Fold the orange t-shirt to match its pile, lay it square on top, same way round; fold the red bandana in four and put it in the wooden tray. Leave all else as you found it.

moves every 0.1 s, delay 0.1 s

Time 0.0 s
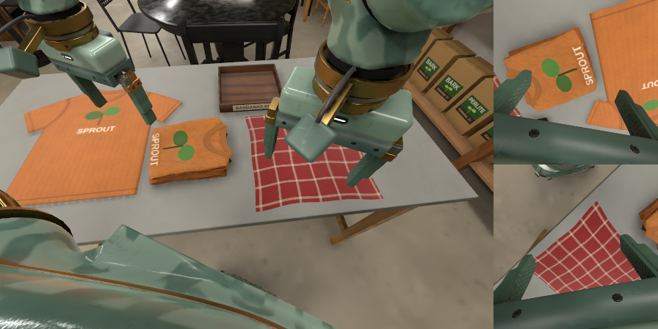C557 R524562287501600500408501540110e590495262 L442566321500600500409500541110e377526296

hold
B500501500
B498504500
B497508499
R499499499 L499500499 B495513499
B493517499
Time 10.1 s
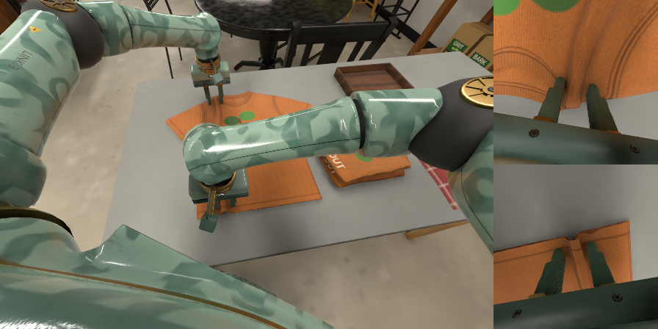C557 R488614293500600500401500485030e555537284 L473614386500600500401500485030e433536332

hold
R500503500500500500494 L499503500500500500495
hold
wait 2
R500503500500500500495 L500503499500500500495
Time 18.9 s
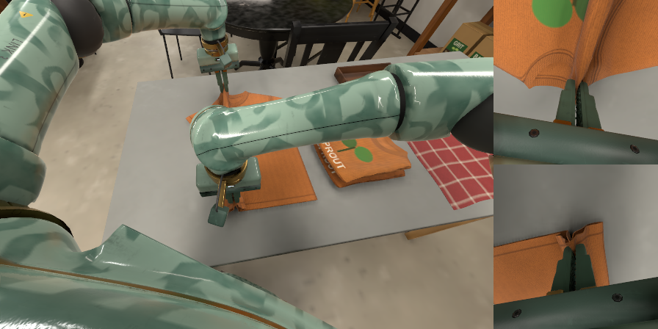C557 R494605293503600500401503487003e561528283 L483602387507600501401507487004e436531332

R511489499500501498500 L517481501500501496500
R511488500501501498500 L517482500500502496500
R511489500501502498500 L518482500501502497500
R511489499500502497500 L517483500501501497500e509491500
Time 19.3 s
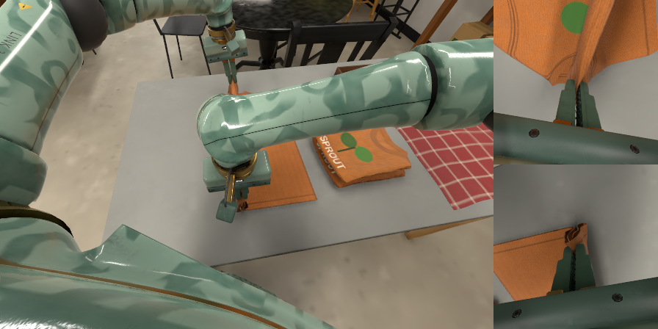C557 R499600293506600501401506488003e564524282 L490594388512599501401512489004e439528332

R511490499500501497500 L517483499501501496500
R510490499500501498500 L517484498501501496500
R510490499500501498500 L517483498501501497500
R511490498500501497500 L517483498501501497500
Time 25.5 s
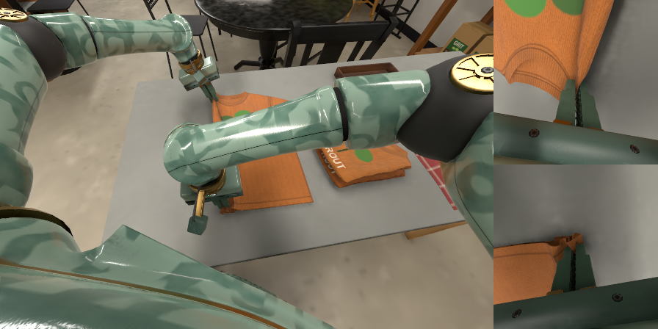C557 R487612292511599502402511486003e548531284 L473612386531595505406531485004e417538328

hold
hold
hold
R500500499499499501510 L500499500500500500510
R498500499499499502506 L497499499500500500505
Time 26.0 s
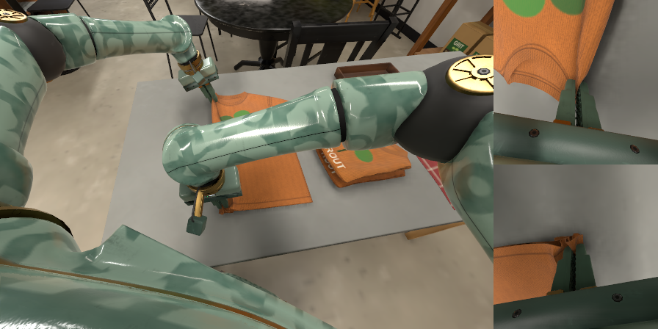C557 R487612292511599502402511486003e548531284 L473612386530595505406531486007e416539328

R495499499500500502507 L495498499
R494498499500501502500 L493498498500500500508
R494499499500500502513e500504500 L493498498500500500516
R494499499500500502500e501506500 L493499499
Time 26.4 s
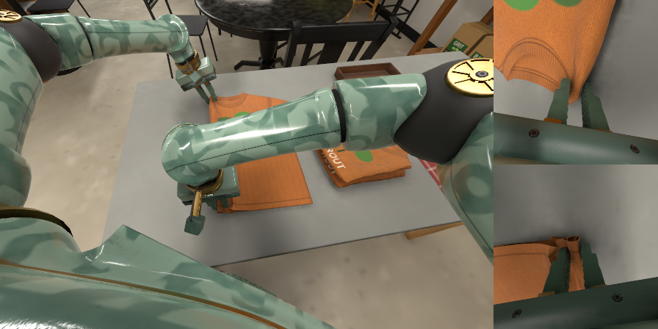C557 R485612292508600501401508485024e548532284 L471612386530595505406531485025e415539327

R494498498500500502500e501504500 L494498499
R495494498499500503500e502499500 L494494498500500502500
R497490499499500503504e504495500 L495489497500500504504
R498487499500500502500e504493500 L495487498499500505500
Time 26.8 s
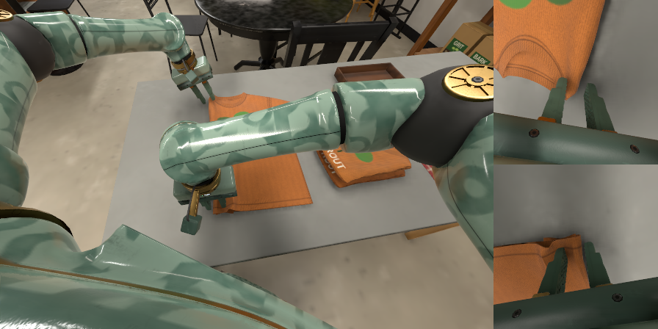C557 R483611292504600500401504485028e549534284 L468610385529596505405529486028e413538326

R498487499500500502500 L495487498499500505500
R497488499500500503500 L495487498499500504500
R500487500500500502509 L497486498499500505508
R510483501500500501500 L504483497499500507500e511484504
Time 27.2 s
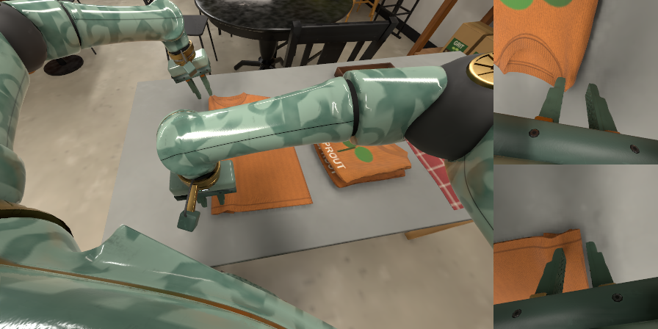C557 R482606292501600500401501485037e550531284 L466605385522597503404523485037e413534326

R521478504500500501506 L512478498499500508507
R527476505 L516475498498500509500
R528476505500500500507 L516475498498500510507
R527476505 L516476497498500510500
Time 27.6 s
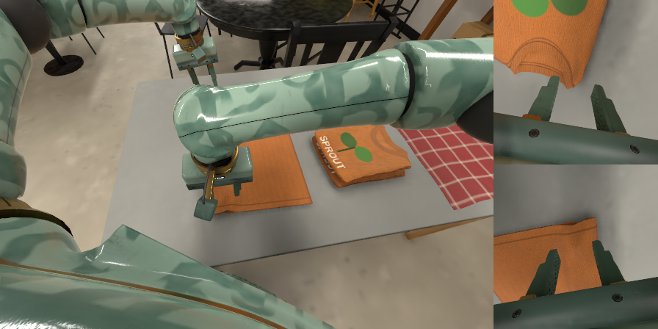C557 R490596293499600501401499485050e559525283 L470596384511599501402511485051e419528328

R525478504 L514477497499500509500
R516486502 L510485498499500505500
hold
hold
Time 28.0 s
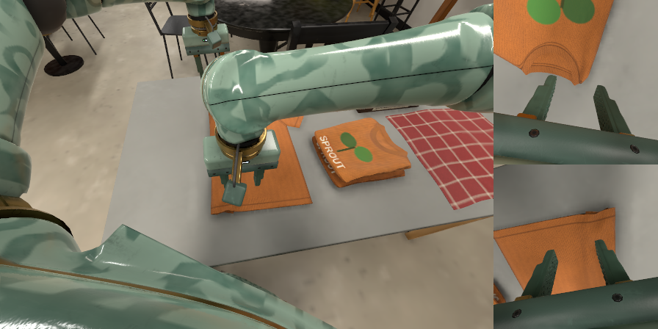C557 R499589295499600501401500485050e568520281 L475589384500600500401500485050e428522330

R499500500 L499500500500500500500
hold
B503495498
B508486495
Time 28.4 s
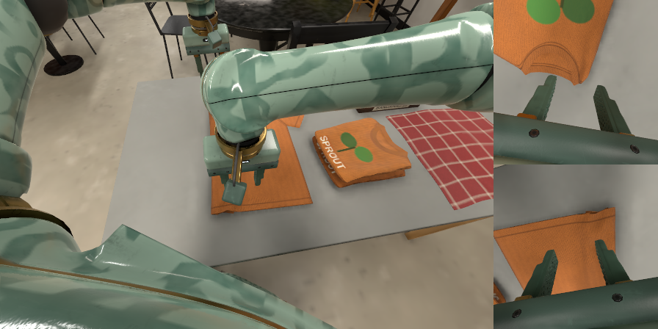C557 R499589295500600500401500485050e568519281 L475589384500600500401500485050e429522330

B512476492
B515470490
B517467489
B517468490
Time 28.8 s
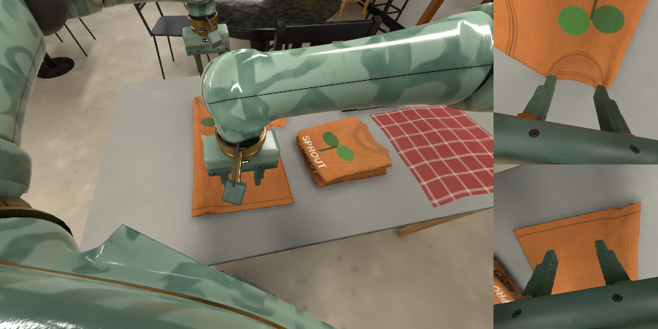C557 R499589295500600500401500485050e568519281 L475589384500600500401500485050e429522330

B515472491
B511480493
B505490497
hold
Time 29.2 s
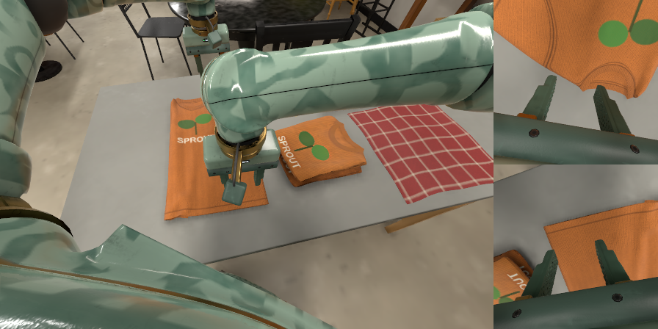C557 R499589295500600500401500485050e567519281 L475589383500600500401500485050e427522330

hold
hold
hold
hold
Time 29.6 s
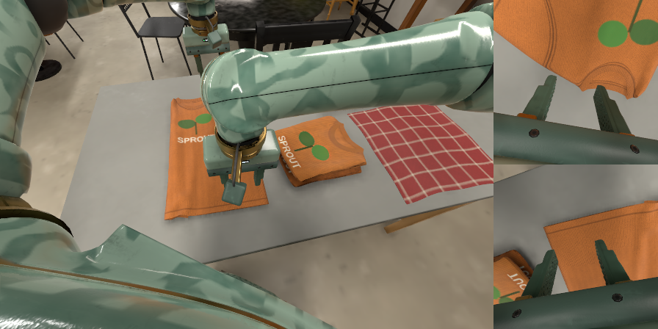C557 R499589295500600500401500485050e568519281 L475589384500600500401500485050e429522330

hold
R498513500500499500500 L502513502500499500500
R497527501500498500500 L504527504500498500500
R496534502500498500500 L505535506
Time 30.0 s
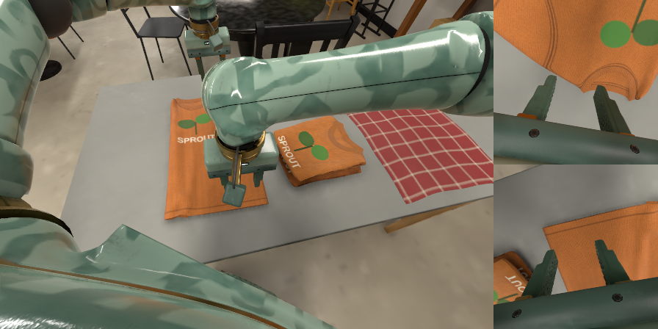C557 R498593295500600500401500484050e568521282 L476593384500600500401500484050e430523330

R495533502500498500500 L505534506501498500500
R495533501500498500500 L505533505501498500500
R496531501500498500500 L505531505501498500500
R498522501 L503522503
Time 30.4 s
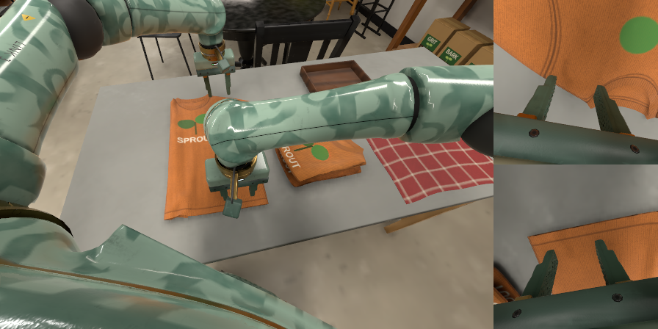C557 R496607296500600500402500481050e565531283 L478607387500600500402500481050e435532332

R499512500 L501512501
R500507499 L500506499
R500507499 L500506499
R500507500 L500507500
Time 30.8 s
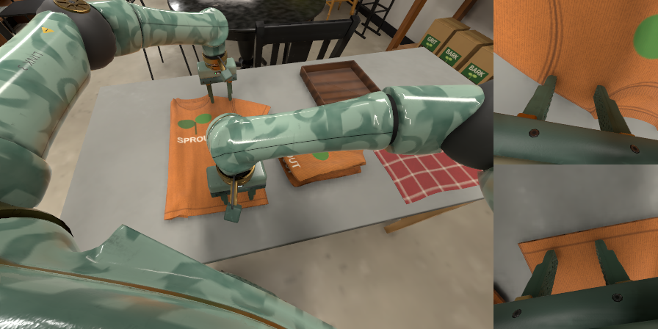C557 R496613296500600500402500481050e564536283 L478613387500600500402500480050e437536332

R500506500 L500506500
hold
hold
hold
R500503500500499500494 L500504499500500500494
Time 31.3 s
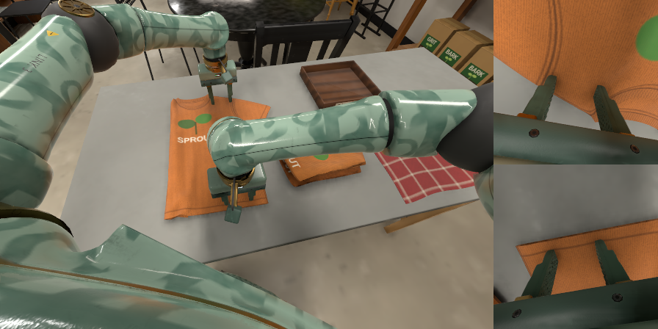C557 R496614296500600500402500481050e563537284 L478614388500600501402500480050e438537332

hold
hold
hold
R500503499500500500495 L500504500499500499495
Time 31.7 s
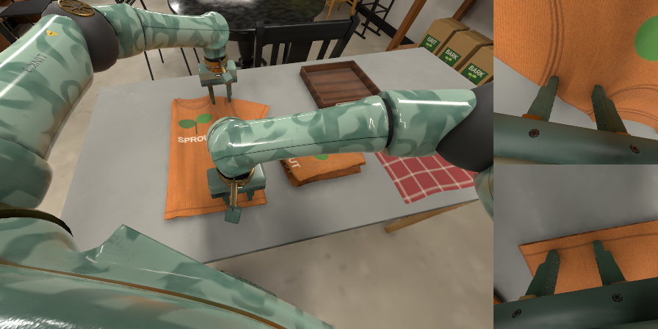C557 R496614296500600500402500480044e563537284 L478614388500600501402500480045e438537333

hold
R500503500499500500495 L500504500500500500495
hold
R501503500500500500495 L500504500500500500495
